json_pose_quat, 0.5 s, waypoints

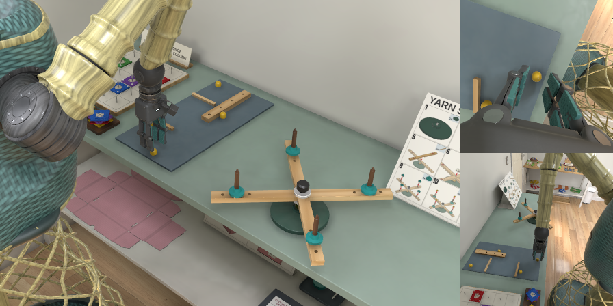R 464 66 62, -1 -1 -100, -98 -22 1, 38. Base. Camera -237 -1224 1109, 49 63 -60, 80 -60 2
{"arm": {"position": [0.464, 0.066, 0.062], "rotation": [0.005, 0.781, -0.625, -0.002], "gripper": 0.038}, "base": [0.000, 0.000, 0.000]}

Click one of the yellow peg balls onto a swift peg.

{"arm": {"position": [0.462, 0.067, 0.030]}}
